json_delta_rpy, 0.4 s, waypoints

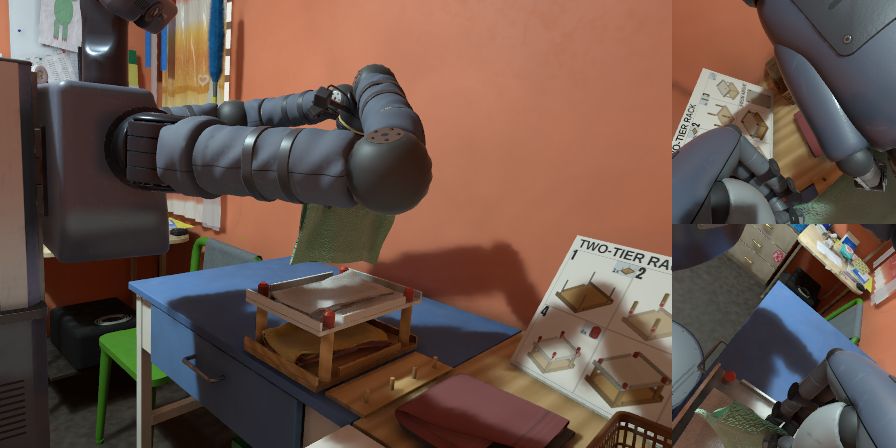R 355 -220 315, 0 -6 -100, -9 99 -6, 1, tips 16 30 124, 21 46 124, 4 46 125, -13 47 122, -28 49 110. L 480 -229 313, 1 -4 -100, -9 100 -4, 0, tips 15 -32 124, 21 -48 125, 3 -45 124, -12 -47 122, -28 -49 109. Base. Camera -197 -898 432, 65 74 -18, 76 -65 7

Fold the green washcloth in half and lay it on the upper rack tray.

{"right": {"position": {"x": -0.3, "y": -0.3, "z": 0.1}, "rotation": {"roll": 0.0, "pitch": 0.0, "yaw": -0.1}, "grip": 0.00, "thumb": {"thumb_x": 4.8, "thumb_y": 42.1, "thumb_z": -21.3}, "index": {"index_x": -3.9, "index_y": -20.8, "index_z": -11.7}, "middle": {"middle_x": 1.4, "middle_y": -10.6, "middle_z": -6.4}, "ring": {"ring_x": 0.0, "ring_y": 0.3, "ring_z": 0.0}, "little": {"little_x": 0.2, "little_y": 0.5, "little_z": 0.0}}, "left": {"position": {"x": 0.7, "y": 0.0, "z": -0.6}, "rotation": {"roll": 0.0, "pitch": -0.1, "yaw": 0.0}, "thumb": {"thumb_x": 6.1, "thumb_y": -42.1, "thumb_z": -21.3}, "index": {"index_x": -3.0, "index_y": 22.2, "index_z": -11.9}, "middle": {"middle_x": 2.1, "middle_y": 8.9, "middle_z": -5.9}, "ring": {"ring_x": 0.0, "ring_y": -0.2, "ring_z": -0.1}, "little": {"little_x": -0.1, "little_y": -0.7, "little_z": 0.0}}, "base": {"forward": -0.2, "left": 0.0, "turn_left": 0.0}}
